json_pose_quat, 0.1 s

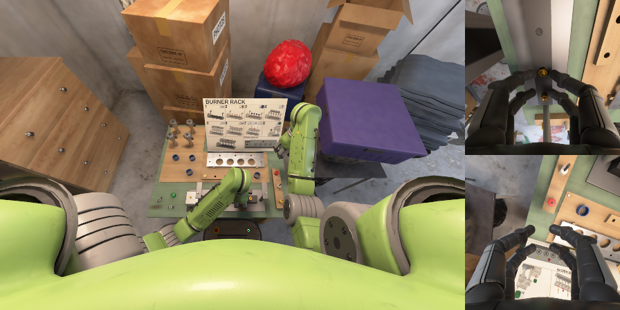R 455 -247 154, 0 0 -100, -35 94 0, 22, tips 19 -19 146, 18 19 147, -18 19 147, -18 -19 146. L 261 -45 58, -1 -10 -99, 99 -11 0, 20, tips 19 18 146, 18 -18 146, -18 -18 147, -18 18 147. Base. Head 0 62. Camera 96 -1 805, 47 0 -88, 0 -100 0
{"right": {"position": [0.455, -0.247, 0.154], "rotation": [0.002, 0.176, -0.984, 0.000], "gripper": 0.022, "thumb": [0.019, -0.019, 0.146], "index": [0.018, 0.019, 0.147], "middle": [-0.018, 0.019, 0.147], "ring": [-0.018, -0.019, 0.146]}, "left": {"position": [0.261, -0.045, 0.058], "rotation": [0.033, 0.744, 0.666, -0.040], "gripper": 0.020, "thumb": [0.019, 0.018, 0.146], "index": [0.018, -0.018, 0.146], "middle": [-0.018, -0.018, 0.147], "ring": [-0.018, 0.018, 0.147]}, "base": [0.000, 0.000, 0.000], "head": [-0.002, 1.083]}

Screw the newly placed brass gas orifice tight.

{"right": {"thumb": [0.019, -0.018, 0.146], "middle": [-0.018, 0.020, 0.146]}, "left": {"position": [0.268, -0.044, 0.058], "rotation": [0.043, 0.567, 0.822, -0.029], "index": [0.018, -0.019, 0.146], "middle": [-0.018, -0.018, 0.146], "ring": [-0.018, 0.018, 0.146]}}
